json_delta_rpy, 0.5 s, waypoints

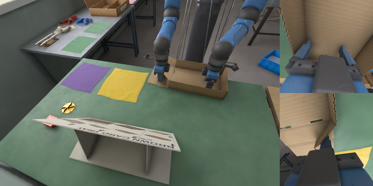R 480 -201 29, 1 0 -100, 100 -6 1, 0. L 452 57 15, 0 1 -100, -100 5 0, 94. Base. Camera 1029 -94 578, -59 -27 -76, -32 94 -9

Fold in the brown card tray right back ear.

{"right": {"position": {"x": -28.7, "y": 47.0, "z": -2.3}, "rotation": {"roll": 0.0, "pitch": 0.3, "yaw": 0.1}}, "left": {"position": {"x": -0.8, "y": 0.0, "z": -12.2}, "rotation": {"roll": 0.4, "pitch": 0.1, "yaw": 0.1}}, "base": {"forward": -0.2, "left": 0.0, "turn_left": 0.0}}
